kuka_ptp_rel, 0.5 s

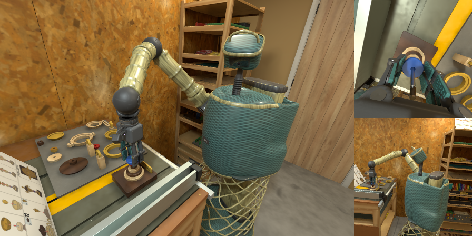R joints 136 9 60 100 -45 -70 37, 624 142 1000, -1 -1 -100, 55 -84 1, 47. Torso joints 475. Base. Camera 658 668 1401, -34 -84 -41, -93 36 4

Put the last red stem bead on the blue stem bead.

PTP_REL {A1 -0.08, A2 -0.01, A3 -0.01, A4 -0.02, A5 0.04, A6 0.00, A7 -0.03}
GRIP(58.9)
